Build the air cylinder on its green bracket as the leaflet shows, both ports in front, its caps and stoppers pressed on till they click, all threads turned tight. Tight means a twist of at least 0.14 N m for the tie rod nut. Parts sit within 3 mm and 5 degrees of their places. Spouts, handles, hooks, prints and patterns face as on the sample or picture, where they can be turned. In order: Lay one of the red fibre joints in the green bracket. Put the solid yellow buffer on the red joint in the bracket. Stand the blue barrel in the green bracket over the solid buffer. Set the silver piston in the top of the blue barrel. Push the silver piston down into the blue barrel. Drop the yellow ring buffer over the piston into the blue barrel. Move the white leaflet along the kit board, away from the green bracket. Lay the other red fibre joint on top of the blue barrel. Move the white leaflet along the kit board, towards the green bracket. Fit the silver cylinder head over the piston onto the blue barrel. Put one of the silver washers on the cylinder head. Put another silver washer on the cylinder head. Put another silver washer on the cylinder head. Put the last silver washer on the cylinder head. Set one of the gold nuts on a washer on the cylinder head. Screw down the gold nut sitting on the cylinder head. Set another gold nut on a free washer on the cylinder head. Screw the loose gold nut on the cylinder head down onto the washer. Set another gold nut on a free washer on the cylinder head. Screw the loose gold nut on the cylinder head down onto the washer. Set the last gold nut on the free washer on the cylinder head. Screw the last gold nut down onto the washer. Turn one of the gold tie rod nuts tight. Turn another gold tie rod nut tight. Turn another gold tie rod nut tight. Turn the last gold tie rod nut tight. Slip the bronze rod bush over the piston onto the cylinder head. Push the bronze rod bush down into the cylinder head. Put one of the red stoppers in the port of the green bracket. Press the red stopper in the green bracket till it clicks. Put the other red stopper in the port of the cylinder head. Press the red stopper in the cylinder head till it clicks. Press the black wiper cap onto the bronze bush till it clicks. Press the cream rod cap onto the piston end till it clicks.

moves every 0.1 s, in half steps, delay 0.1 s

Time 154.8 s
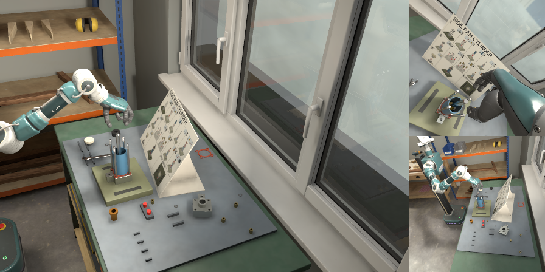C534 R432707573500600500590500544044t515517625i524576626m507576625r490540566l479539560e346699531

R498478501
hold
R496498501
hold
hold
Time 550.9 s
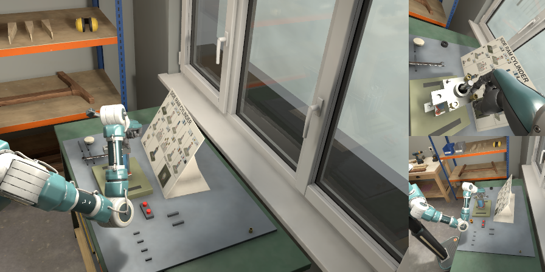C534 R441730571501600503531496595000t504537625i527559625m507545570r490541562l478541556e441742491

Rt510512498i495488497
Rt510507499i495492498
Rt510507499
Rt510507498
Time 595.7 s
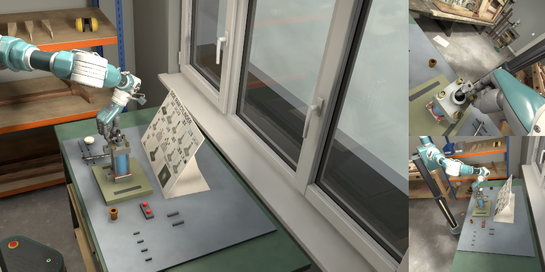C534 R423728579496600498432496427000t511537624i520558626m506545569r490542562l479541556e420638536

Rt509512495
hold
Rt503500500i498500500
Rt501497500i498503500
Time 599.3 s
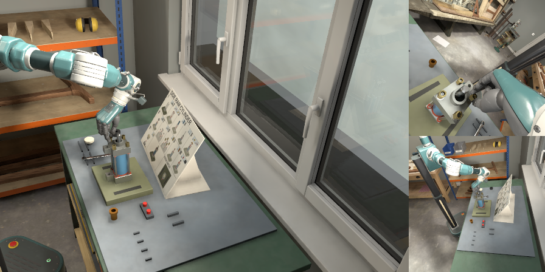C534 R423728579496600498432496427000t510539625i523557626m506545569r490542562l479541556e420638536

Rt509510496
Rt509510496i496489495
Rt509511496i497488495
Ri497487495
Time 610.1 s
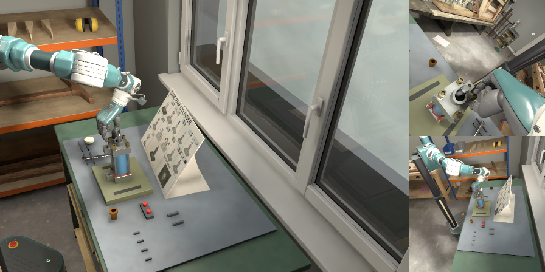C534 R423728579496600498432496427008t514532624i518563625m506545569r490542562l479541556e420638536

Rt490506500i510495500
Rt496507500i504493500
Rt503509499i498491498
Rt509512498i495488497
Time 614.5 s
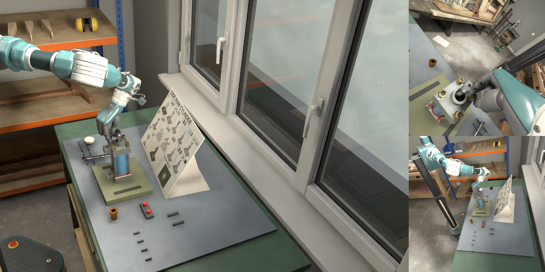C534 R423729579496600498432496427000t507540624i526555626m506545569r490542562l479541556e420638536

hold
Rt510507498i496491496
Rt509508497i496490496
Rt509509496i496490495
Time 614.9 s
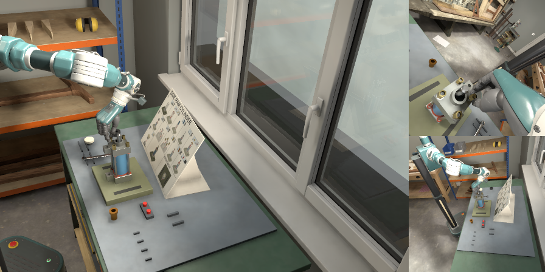C534 R422728579496600498432496427000t511538625i523557626m506545569r490542562l479541556e420638536

Rt509510496i496489495
Rt508511496i496488495
Rt508512496
hold
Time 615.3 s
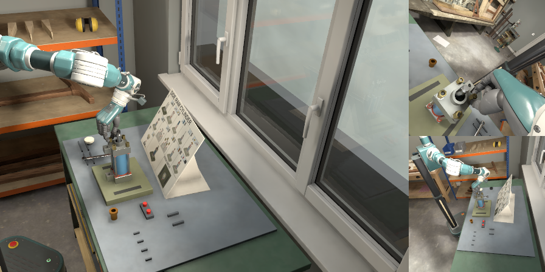C534 R423729579496600498432496427001t514536625i517559626m506545569r490542562l479541556e420638536

Rt503500500i499500500
Rt502497500i499503500
Rt502496500i499505500
Rt498497499i501503499
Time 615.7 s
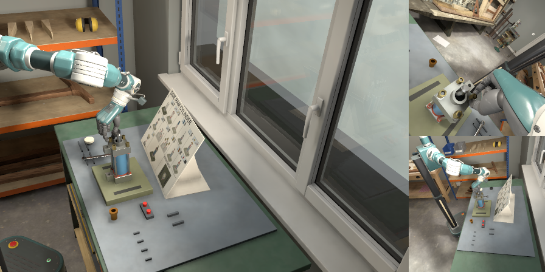C534 R423729579496600498432496427005t517533625i516561626m506545569r490542562l479541556e420638536

Rt493499500i506501500
Rt489503500i510498500
Rt489505500i510495500
Rt495507499i506494499
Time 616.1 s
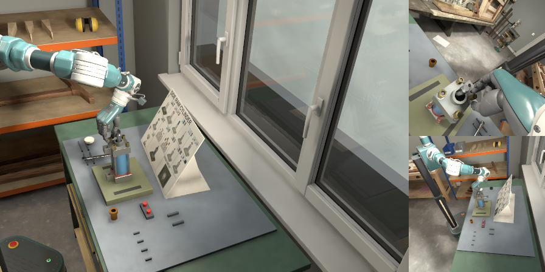C534 R423729579496600498432496427004t507534625i526561626m506545569r490542562l479541556e420638536

R497500499t502509499i499492499
Rt508511498i495489497
Rt509511498i494488497
Rt510506499i496491497
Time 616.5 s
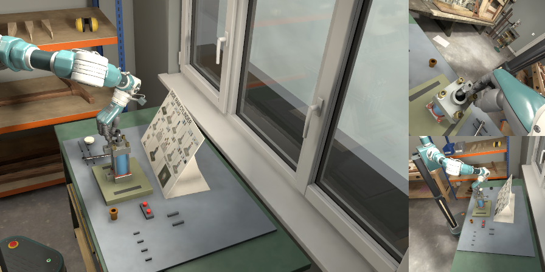C534 R423729579496600498432496427000t507541624i525556626m506545569r490542562l479541556e420637536

Ri496491497
Rt510507498
Rt509509497i496490496
Rt509510496i496489495
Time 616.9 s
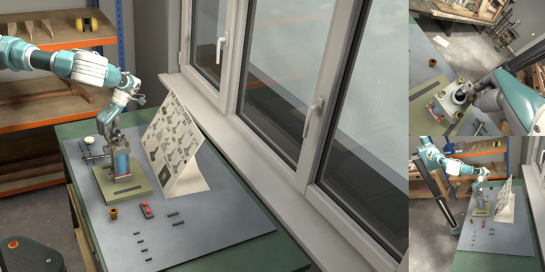C534 R423729579496600498432496427000t510538625i522557626m506545569r490542562l479541556e420638536

Rt509511496
Rt509512495i498488495
Ri499487495
hold
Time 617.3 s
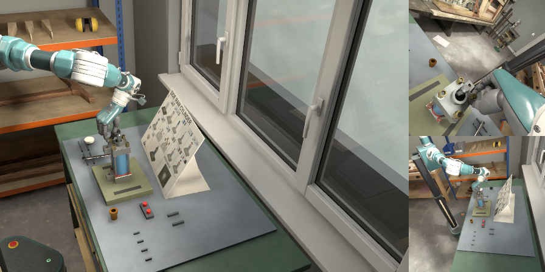C534 R423729579496600498432496427001t515536624i517559626m506545569r490542562l479541556e420637537

Rt502498500i498502500
Rt502495500i499505500
Rt500496500
Rt495498500i504502500
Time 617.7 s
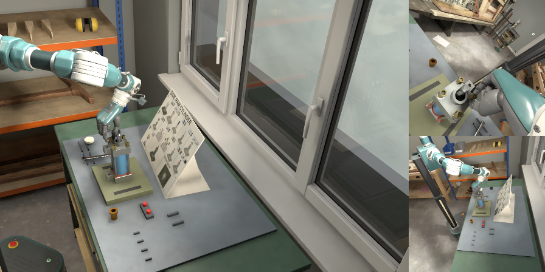C534 R423729579496600498432496427007t517532624i516562626m506545569r490542562l479541556e420637537

Rt490501500i509499500
Rt488504500i511496500
Rt492506500i508494500
Rt499508499i501493499
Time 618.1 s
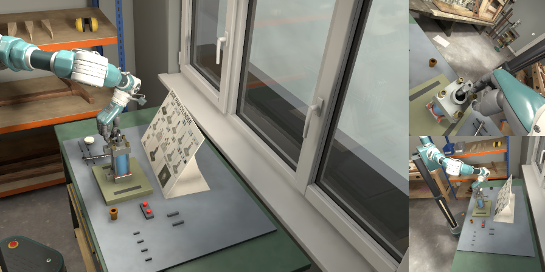C534 R423729579496600498432496427003t505535625i527560626m506545569r490542562l479541556e420637537

Rt506511498i496489497
Rt510512498i494488496
Rt510506499i495491497
Rt510506499
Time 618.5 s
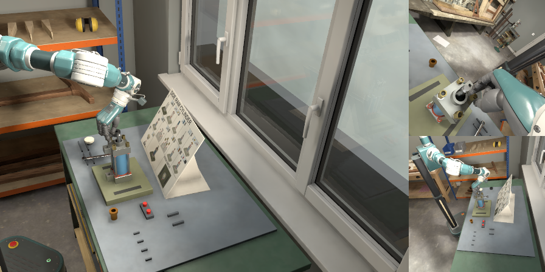C534 R423729579496600498432496427000t508540624i524556626m506545569r490542562l479541556e420638536

Rt510507498
Ri497490496
Rt509510496i496489495
Rt509510496
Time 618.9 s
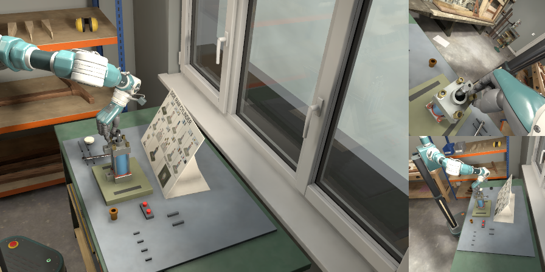C534 R423729579496600498432496427000t511538625i521558626m506545569r490542562l479541556e420638536

Rt509511495i497488495
Ri498487495
Rt507513496
Rt503499500i499501500
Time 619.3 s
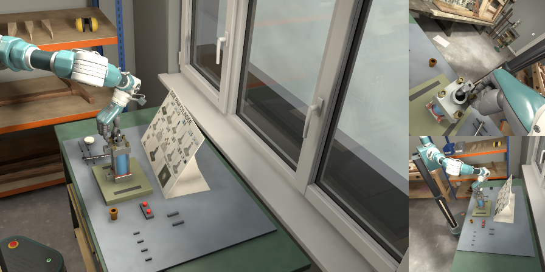C534 R423729579496600498432496427001t516536624i516559626m506545569r490542562l479541556e420637537

Rt501496500i499504500
Rt501496500i500504500
Rt497497500i502503500
Rt492500500i507501500
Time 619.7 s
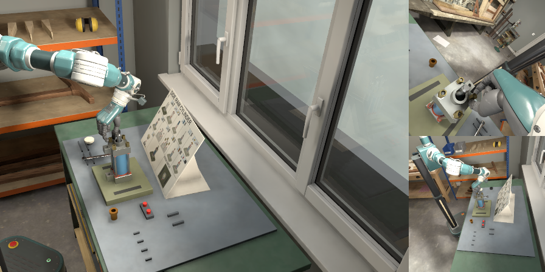C534 R423729579496600498432496427007t517532624i516563626m506545569r490542562l479541556e420637537

Rt488503500i510497500
Rt490506500i510495500
Rt496507499i504493499
Rt504510499i498491498
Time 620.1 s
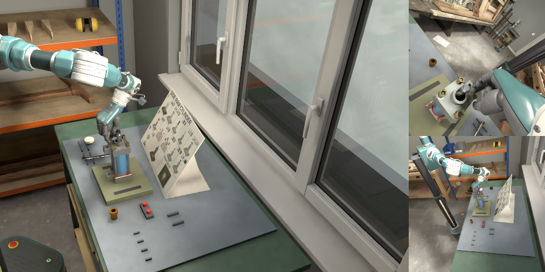C534 R423729579496600498432496427000t505537624i527558626m506545569r490542562l479541556e420637537

Rt509512498i495488497
Rt511507499i495490497
Rt510506499
hold
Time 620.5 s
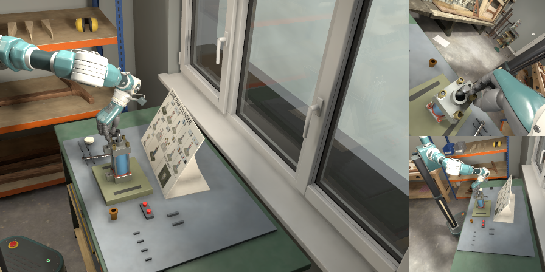C534 R423729579496600498432496427000t509540625i524556626m506545569r490542562l479541556e420638536

Rt509508497i496491496
Rt509509497
Rt510510496i496489495
Ri496488495
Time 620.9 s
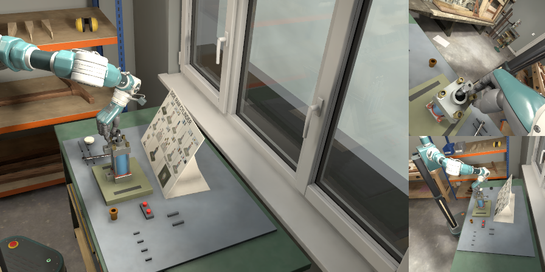C534 R423729579496600498432496427000t511538624i522558626m506545569r490542562l479541556e420637537

hold
Rt508512495
Rt504500500i498500500
Rt503498500i498502500
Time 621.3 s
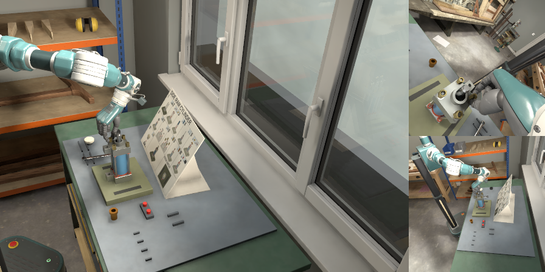C534 R423729579496600498432496427002t516535625i517559626m506545569r490542562l479541556e420637537

Rt502496500i499504500
Rt499496499i501503499
Rt494498500i505502500
Rt489502500i509499500
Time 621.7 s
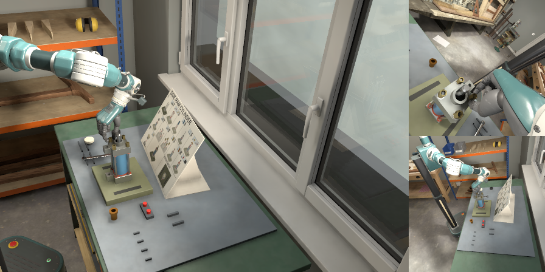C534 R423729579496600498432496427008t515531624i518563625m506545569r490542562l479541556e420637537

Rt488505500i510496500
Rt493507500i507494500
Rt501508499i501492499
Rt508511498i496489497
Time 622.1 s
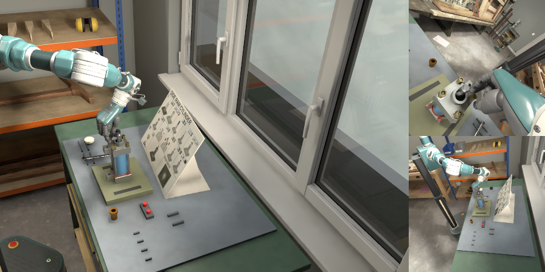C534 R423729579496600498432496427000t505538624i527557626m506545569r490542562l479541556e420637537

Rt510512498i494487496
Rt510506499i495491497
hold
Rt510507498i496491496
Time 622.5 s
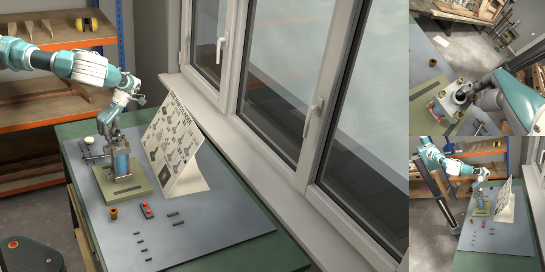C534 R423729579496600498432496427000t509539625i524556626m506545569r490542562l479541556e420638536

Rt509509497i496490496
Rt509510496i496489495
Rt509511496i496488495
hold
